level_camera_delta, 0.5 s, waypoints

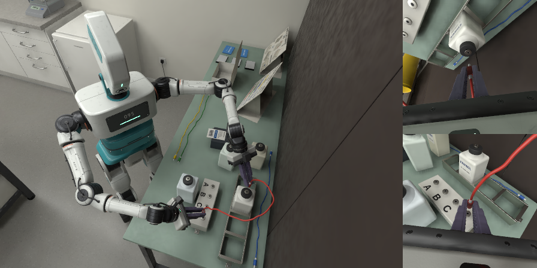R 54 1078 446, 72 62 30, 39 0 -92, 14. L 265 970 549, 31 81 -50, 86 0 52, 14. Base. Camera 1217, 4 76 65, 100 -5 0

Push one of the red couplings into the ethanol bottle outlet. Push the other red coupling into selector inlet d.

R500500500500500500486 L500500500499500500486 B499500500
